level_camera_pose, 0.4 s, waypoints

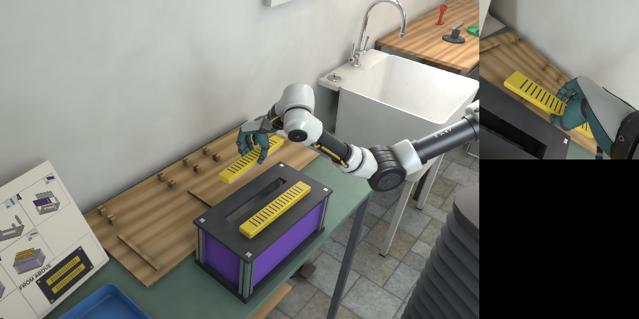R 60 665 913, -1 100 -1, -79 0 61, 33, tips 15 22 124, 21 71 126, 4 70 126, -13 70 122, -28 67 109. Base. Camera 1742, 2 60 80, 100 -4 0
R515666478499600499421500561033t500500500i500500500m500500500r500500500l500500500 B500500500

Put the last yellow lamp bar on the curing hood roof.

R518668456499600498422501563019t500514497i500493499m500495499r500498500
